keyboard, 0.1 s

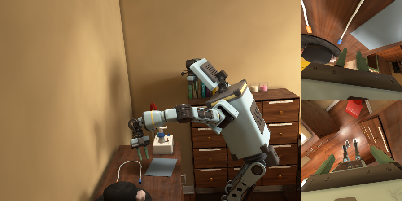R 285 516 2173, 0 100 0, 43 0 91, 110. L -111 736 1514, 18 82 -54, 95 0 32, 30. Base. Camera 837, -2 25 97, 100 10 0

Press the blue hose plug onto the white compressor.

L> a9 f9 s18 k2 e5 l1
